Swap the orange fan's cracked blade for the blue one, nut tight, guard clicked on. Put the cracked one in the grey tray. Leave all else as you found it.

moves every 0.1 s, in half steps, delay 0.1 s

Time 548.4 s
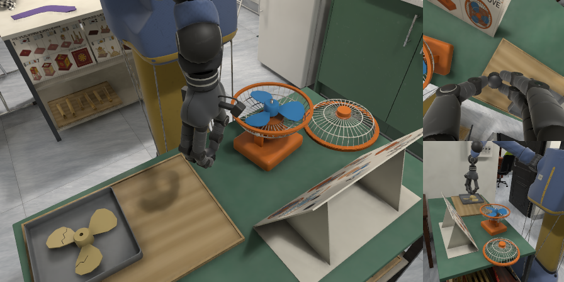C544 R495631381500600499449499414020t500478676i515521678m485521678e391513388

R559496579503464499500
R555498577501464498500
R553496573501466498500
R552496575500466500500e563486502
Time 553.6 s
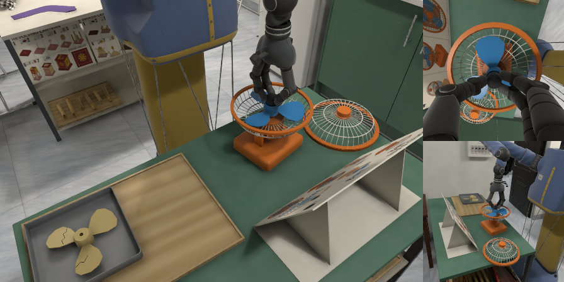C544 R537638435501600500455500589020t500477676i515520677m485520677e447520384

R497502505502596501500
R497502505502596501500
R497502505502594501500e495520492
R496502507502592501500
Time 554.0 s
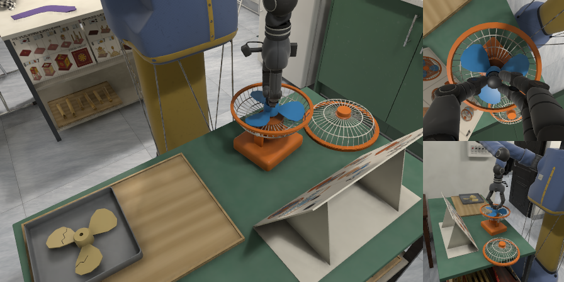C544 R537638435500600500515500599020t500477676i515520677m485520677e447523383

R496502507500592500500e499482506
R497502508500594500500e499474509
R497502508502596501500e497496501
R497502508503596499500e494520491
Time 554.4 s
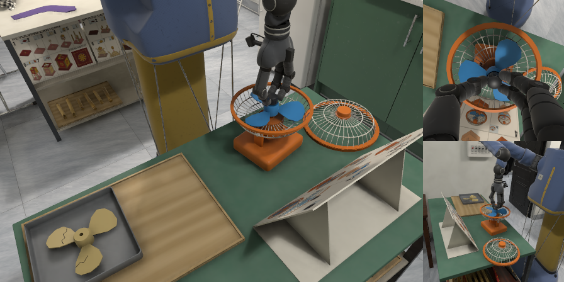C544 R536638435500600500580500560020t500477676i515520677m485520677e447520384

R497502508503596499500e495520492
R497502508502596501500
R499502509502596501500
R500502507500586500500
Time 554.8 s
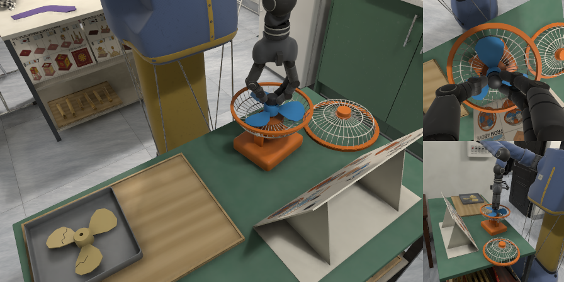C544 R536638435500600500600500493020t500478676i515521677m485521677e447523382

R499502506500552500500e496512495
hold
hold
Rt500514495i500488496
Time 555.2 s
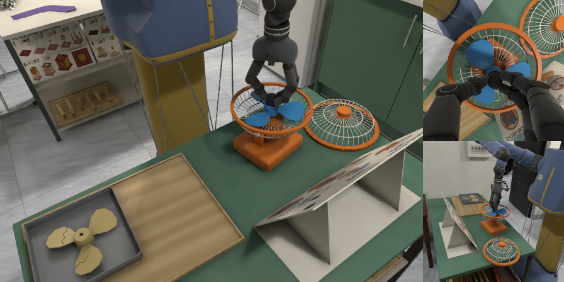C544 R536638435500600500595500470020t500478675i515521677m485521677e447524382

Rt500507498i500494499m500494499e497494501
R500502507500498500500t500499500i500500501m500500501e500486504
R500502507500492500500t500498500i500501500m500502500e500480507
R500502504500482500500t500497500i500502500m500503500e497478508
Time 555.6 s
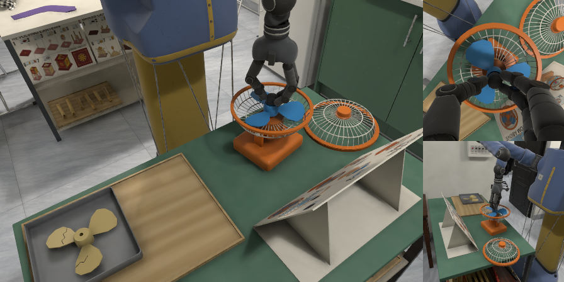C544 R536638435500600500596500471023t500477676i515522678m485523678e447522383

R501500503500452500500t500496500i500504499m500503499
R501498503500420500500e497488505
R501498503500404500500i500502500
R501498503500402500500m500501500e497482508
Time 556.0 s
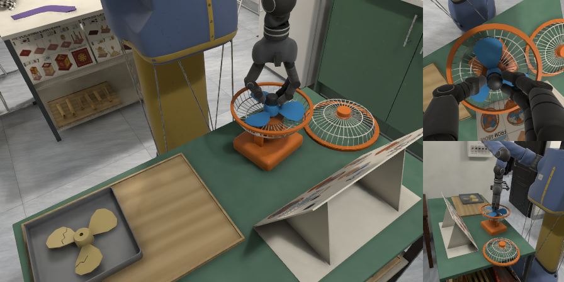C544 R536638435500600500597500523030t500473676i515526677m485526678e447517385

R502498501499402502500t500499500i500501500m500502500
R502496501497402501500t500498500i500501500
R502498501498402499500
R502498501500402500500t500498501i500501501e497488505
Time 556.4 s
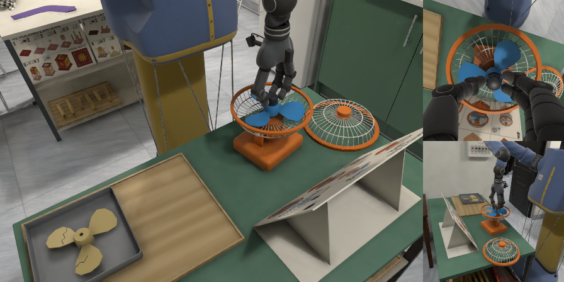C544 R536638435500600500556500583033t500471676i515527677m485528678e447513387

R502498504500404500500
R502496504498402499500e502484508
R502498504498402499500
R502498504497402501500e503488507
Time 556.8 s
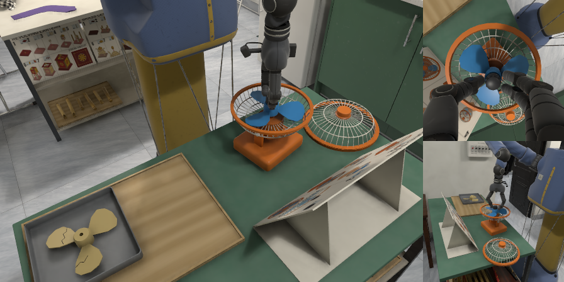C544 R536638435500600500496500600035t500470677i515528678m485528678e448510388

R502498504499402502500
R502496504500406500500e497502498
R501498503500410500500
R501500503498408499500
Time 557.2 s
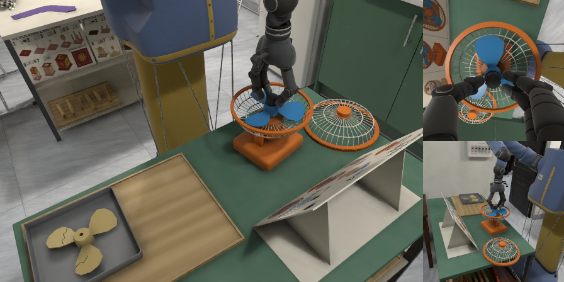C544 R536638435500600500426500567035t500470677i515528678m485528678e449508389

R502498504498406499500
R501496506500404500500e501484510
R501498506499402502500
R501498506498402499500
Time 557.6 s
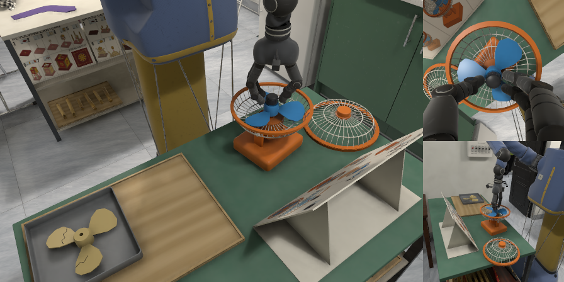C544 R537638435500600500401500510035t500470677i515528678m485528678e449506391

R500498504498402499500e497486508
R498498503500402500500
R500496504500402500500
R501496503500402500500e501484510
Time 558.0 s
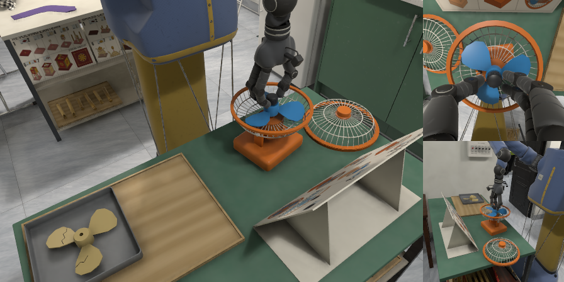C544 R536638436500600500419500441035t500470677i515528678m485528678e450502393

R500498504497404501500
R501498506498404499500
R500498504500402500500e499486509
R497498501500402500500
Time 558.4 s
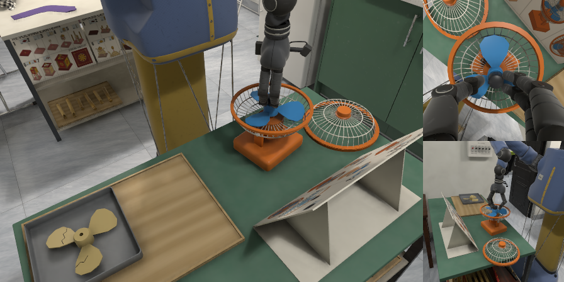C544 R536638436500600500488500401035t500470677i515528678m485528678e451497396

R499498502498414499500
R501498503500450500500
hold
hold
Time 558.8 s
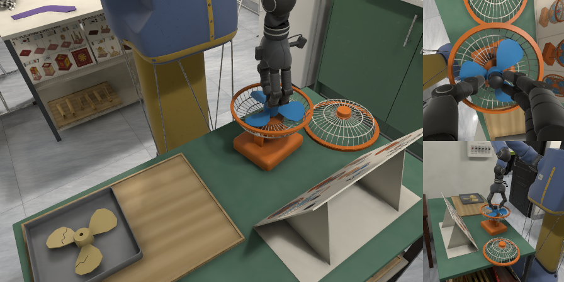C544 R536638436500600501529501404035t500470677i515528678m485528678e451495397

R502496501t500502500i500498500m500499501
R502494501498502499500t500505500i500495500m500496501
R502494501t500505500i500495500m500496500
R501496503499502502500t500505500i500495500m500494500
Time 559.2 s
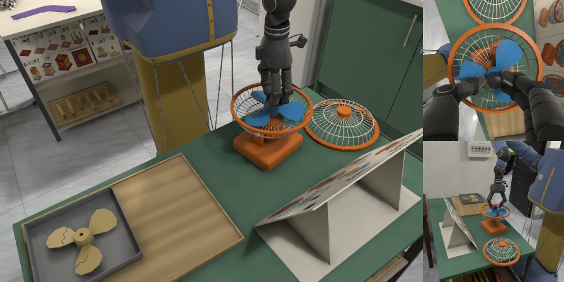C544 R536638436501600500528500404028t500474677i515525678m485525679e450495397

R501498503499504502500t500505500i500498500m500494500
R501498503500514500500t500505500i500499500m500494500
R501498503500546500500t500501499i500498499m500498499e495510492
R501498503500580500500t500513495i500488496m500489496
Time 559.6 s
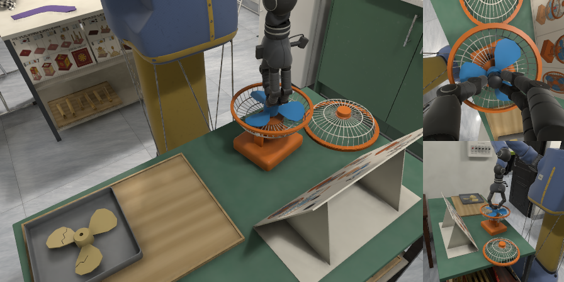C544 R536638436500600500512500401024t500477677i515524679m485522679e451496397

R502500504500596500500t500525488i500478492m500480491e497520486
R503498502501598498500t500534482i500472488m500473488
R502498501500598500500e495520485
R502498501500598500500
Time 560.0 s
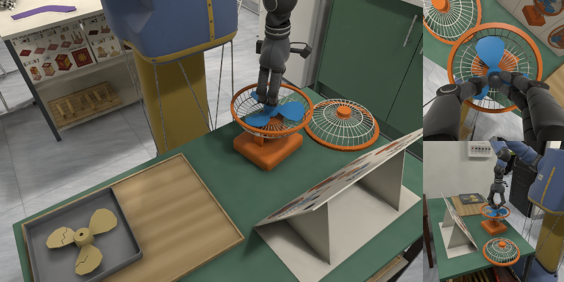C544 R537638436500600500451500413019t500479676i515521678m485520677e450499395

R502498501500598500500e496520488
R500498500500598500500
R500498500500598500500e496520488
R500498500502598501500
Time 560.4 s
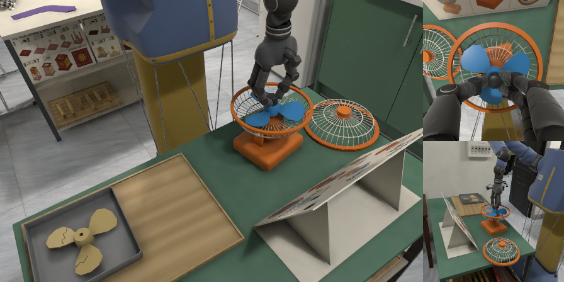C544 R537638435500600500403500477019t500479676i515521678m485520677e449504392

R497498501502598501500e494520487
R497498501500598500500
R497498501500600500500
R496498502500598500500e495520490
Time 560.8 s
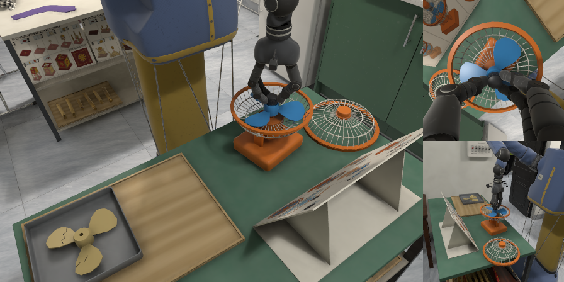C544 R537638435501600500412501548019t500479676i515521678m485520677e448508389

R496498502502598501500
R496498502502598501500e496518491
R496498502502598501500
R495498504499598502500
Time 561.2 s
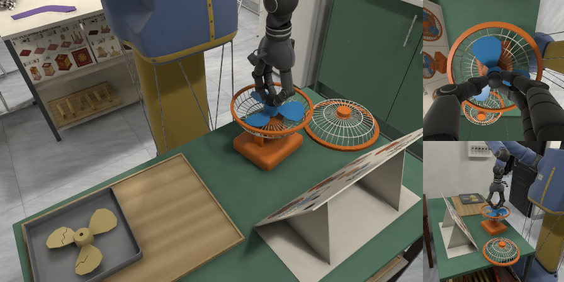C544 R537638434501600500459500591019t500479676i515521678m485520677e448510388

R495498504500598500500e495516492
R497498505502598501500
R496498507502598501500
R497498505502598501500e496520491
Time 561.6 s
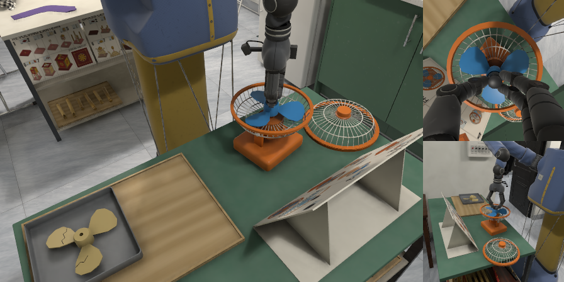C544 R537638434500600500539500592019t500479676i515521678m485520677e447515386

R497498508502596501500
R497498508500594500500e496520491
R499498506500594500500e495516492
R500498507500594500500
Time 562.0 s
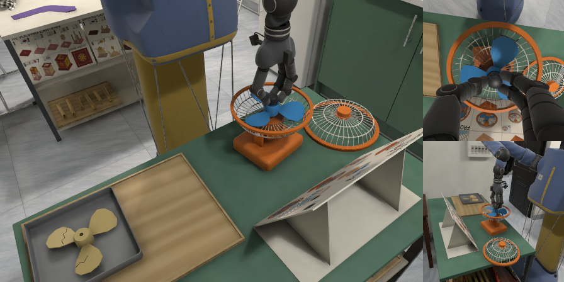C544 R536638434500600500590500544019t500479676i515521678m485520677e447518385

R500498507503594499500e494518491
R500498507503594499500
R501498506500584500500
R501498506500550500500
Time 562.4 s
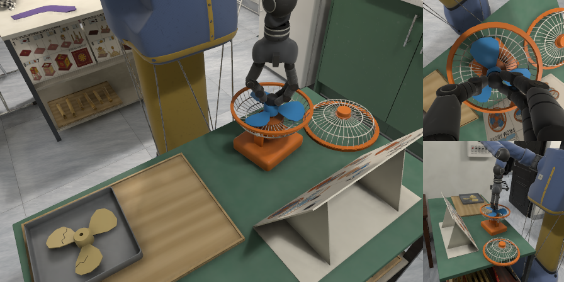C544 R536638435500600500599500484019t500479675i515521678m485520677e447520384

hold
hold
Rt500531484i500474489m500476490
Rt500515494i500487496m500488496e497488505
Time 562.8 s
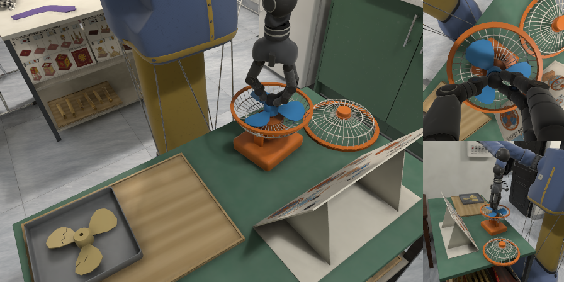C544 R536638435500600500595500470019t500479676i515521678m485520677e447522383

R502498504498498499500t500499500i500500501m500500501e496474510
R502498504498492499500t500499500i500502500m500501500e496474510
R502498504500482500500t500498500i500503500m500503500e497478508
R501498503500452500500t500498499i500504499m500504499
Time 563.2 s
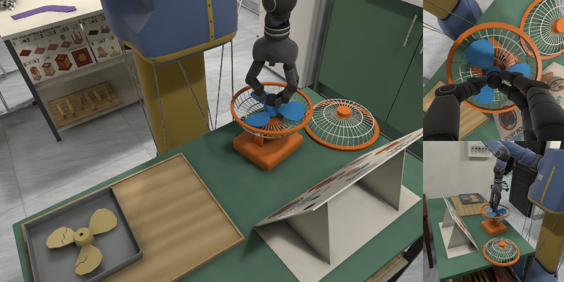C544 R536638435500600500597500477024t500476676i515523678m485522678e448516386

R501498503500420500500t500496500i500505500m500506500e495486504
R499498502500404500500t500495500m500506500
R502498501498402499500t500496501m500504500e499488506
R502498501498402499500
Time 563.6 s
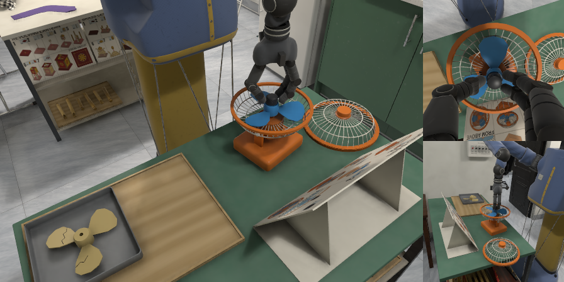C544 R536638435500600500595500532033t500472676i515527678m485528678e447513387

R502496501499402502500e500484507
R502498501499402502500
R502498504498404499500e502486508
R502498504498404499500
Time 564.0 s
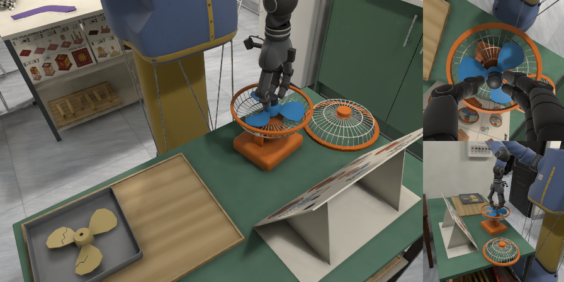C544 R536638435500600500549500587036t500470677i515528678m485529678e448510388

R502496504500406500500e498500499
R503498502500410500500
R502498501498408499500
R501498503497404501500
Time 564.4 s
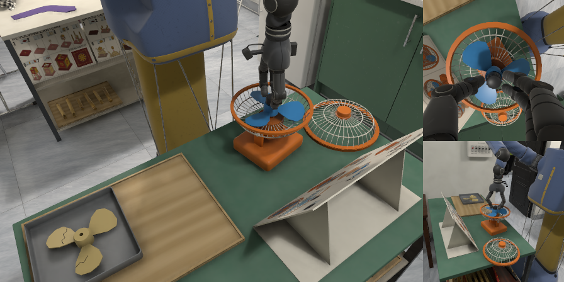C544 R537638435500600500481500598036t500470677i515528678m485529678e448508389

R501498506497402501500
R504498505500404500500e502486508
R502498504500404500500
R501496506498402499500
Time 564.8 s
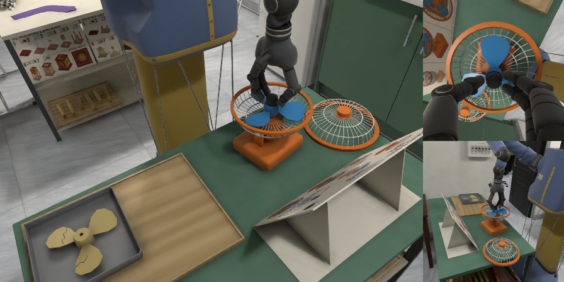C544 R537638435500600500421500561036t500470677i515528678m485529678e449505391

R500498504497402501500e503484511
R501498506499402502500
R501496506500402500500e501484510
R501496503500404500500
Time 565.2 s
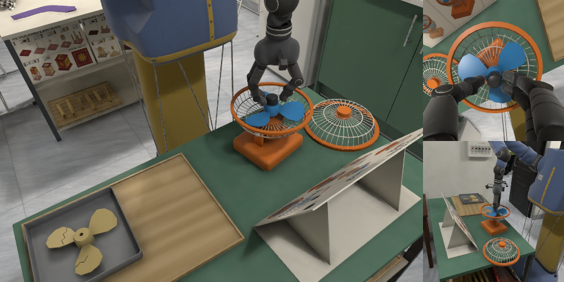C544 R537638436500600500400500492036t500470677i515528678m485529678e451501394

R500498504498402499500e501484510
R500498504498402499500
R500498504500404500500e501484510
R500498504500402500500
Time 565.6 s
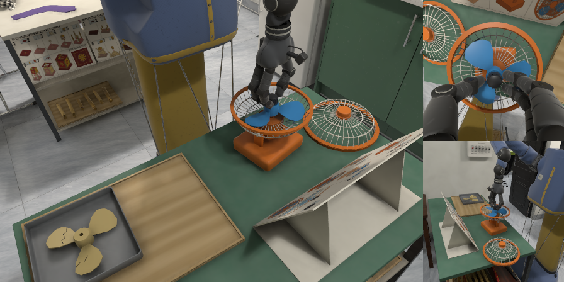C544 R537638436500600500431500427036t500470677i515528678m485529678e451497396

R501498503498402499500
R501498503498402499500e501484513
R501496503499402502500
R500496504499414502500
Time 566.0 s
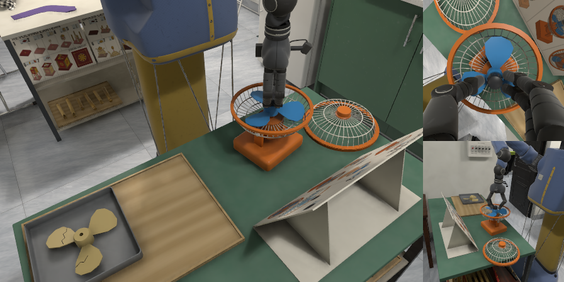C544 R537638436500600500498500400036t500470677i515528678m485529678e452493399

R501498503500452500500
R499498502500486500500
hold
hold
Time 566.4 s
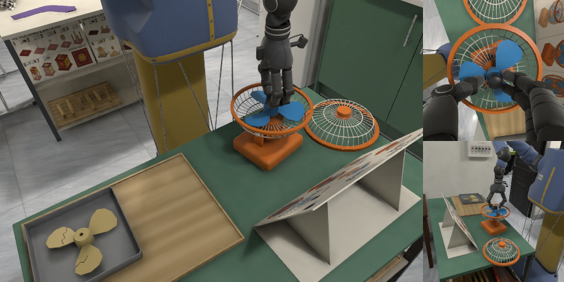C544 R536638436500600500528500404036t500470677i515528678m485529678e452491401

Rt500505500i500495500m500496500
R501498503500502500500
Rt500505500i500495500m500496500
Rt500505500i500495500m500496500
R501498503500504500500t500505500i500495500m500496500
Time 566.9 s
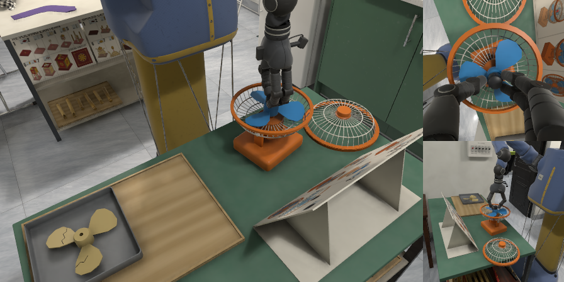C544 R536638436500600500527500404027t500475676i515524678m485525678e452491401

R501498503500512500500t500502500i500500499m500496500
R501498503500544500500t500506498i500495498m500496499e497508493
R501498503500580500500t500519492i500485494m500486495
R501498503500596500500t500530485i500475490m500477491
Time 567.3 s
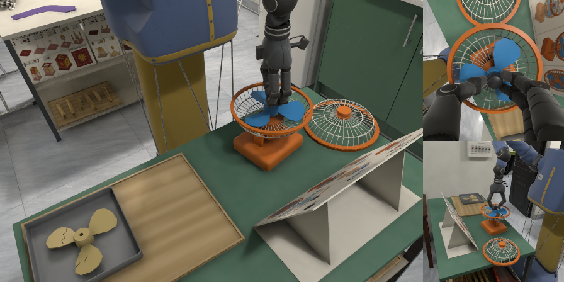C544 R536638436500600500512500401024t500477677i515523678m485523678e452492400

R501498503500598500500t500533482i500472488m500475489e495522485
R501498503500598500500t500533483m500475490
R501498503500598500500i500473489m500476490e495520485
R500496500500598500500
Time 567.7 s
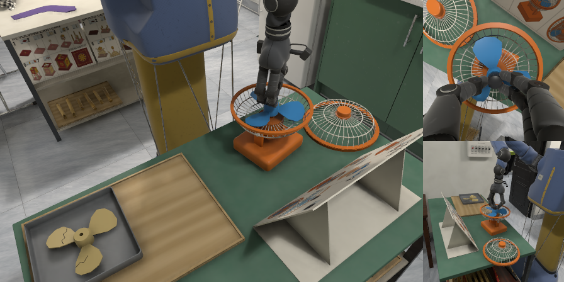C544 R537638436500600500444500417019t500479676i515521677m485521677e451496397

R499498502500598500500e495520485
R499498502500598500500
R497498501502598501500e494520487
R497498501502598501500
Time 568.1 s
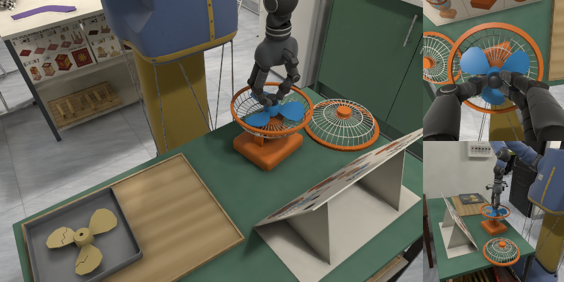C544 R537638435501600500403501477019t500479676i515521677m485520677e450500394

R496498502500600500500
R496498502500598500500e496520488
R496498502502598501500
R496498502502598501500e495518490
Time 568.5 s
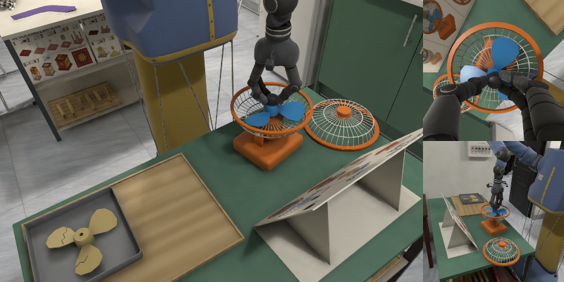C544 R537638435501600500417501556019t500479676i515520677m485520677e449505391

R496498502502598501500
R495498504502598501500
R495498504502598501500e495518490
R495498504502598501500
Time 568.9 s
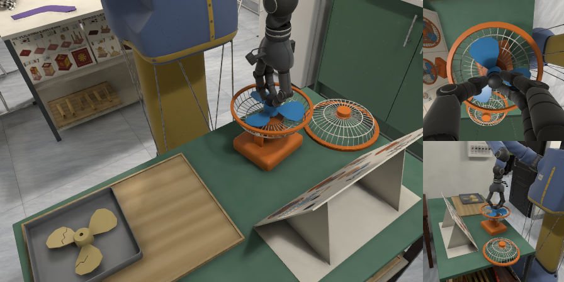C544 R537638434501600500467500595019t500479676i515521677m485520677e448508389

R497498505500598500500
R497498505500598500500e497522489
R497498505502598501500
R497498505502598501500e496520491
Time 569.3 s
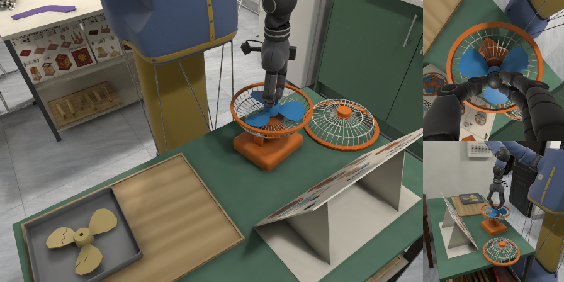C544 R536638434501600500540500592019t500479676i515521678m485521677e447511387

R499498506502598501500
R499498506500596500500e496520491
R499498506500594500500
R500498504500594500500e495516492
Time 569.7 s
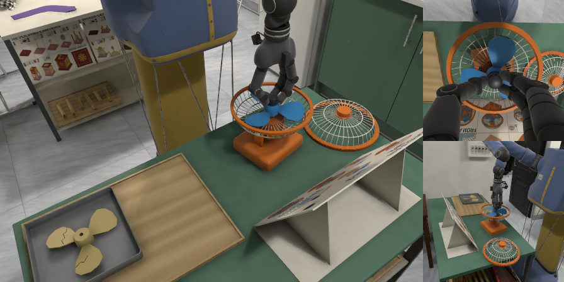C544 R536638435500600500591500542019t500479676i515521678m485521677e447515386

R500498504503594499500
R500498504500582500500
R501498503500546500500e498508496
R501498503500514500500
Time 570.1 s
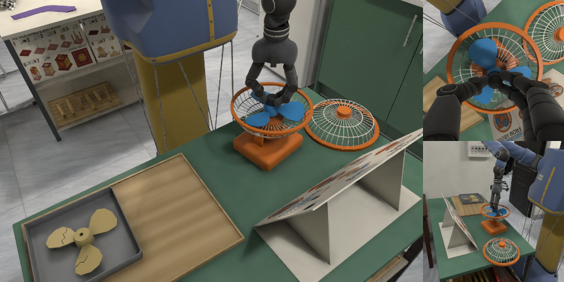C544 R536638435500600500596500472019t500479676i515521678m485521677e447519384

hold
Rt500532484
Rt500520491i500483494m500485494
Rt500505498i500496499m500496499
R501498503500496500500t500499500i500501500m500501500
R501498503500492500500t500498500i500502500m500502500
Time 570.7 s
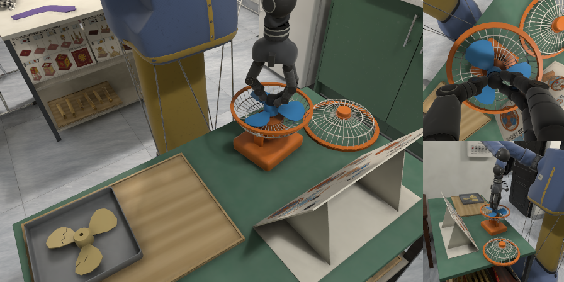C544 R536638435500600500596500471021t500478676i515522678m485522678e447518384

R499498502498478499500t500497500i500503500m500503500
R500498500497444501500t500496500i500505500m500505500
R502498501499416502500t500495500i500505500m500505500e500486504
R502498504500404500500
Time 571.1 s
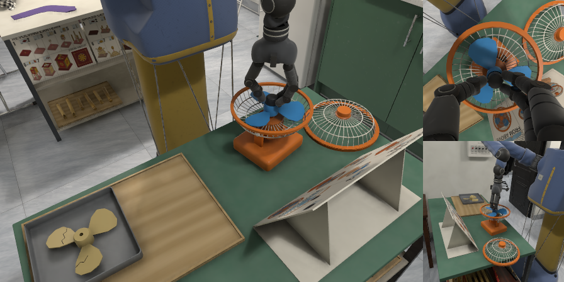C544 R536638435500600500600500500030t500474676i515527678m485526678e447517385

R501498503498402499500i500501499
R502498501498402499500i500500499e499486506
R502496501499402502500i500499500
R503496502499402502500
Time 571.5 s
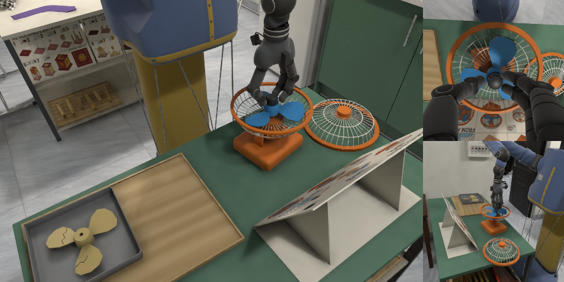C544 R536638434500600500575500567035t500471676i515528677m485528678e447513387

R502498504500402500500e499488506
R501498503498402499500
R501498503498402499500e500484507
R503498502500402500500
